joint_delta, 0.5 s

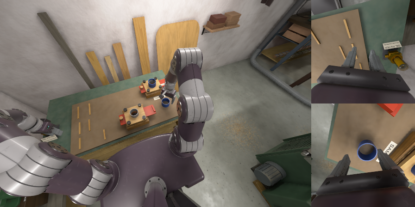R joints 16 22 34 98 0 26 35, 408 -288 941, 0 0 -100, 78 62 0, 83. L joints 39 28 28 79 1 45 -61, 406 466 994, 0 -1 -100, 37 93 0, 40. Torso joints 760. Base. Camera 7 -25 1622, 50 -20 -84, -37 -93 0

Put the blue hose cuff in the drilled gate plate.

R490572513450496463501500 B500500500
